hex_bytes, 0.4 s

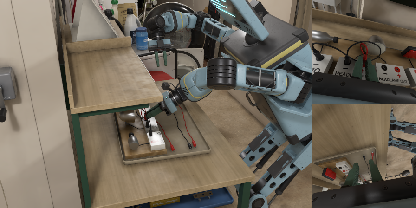R 13 665 1709, 12 87 -48, 98 -2 20, 28. L -52 740 1320, -86 50 -12, -14 -1 99, 10. Base. Camera 814, -1 46 89, 100 2 0

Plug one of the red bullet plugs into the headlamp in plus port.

800800800800800800BF57837F48497FF7E57FEFFF800800800
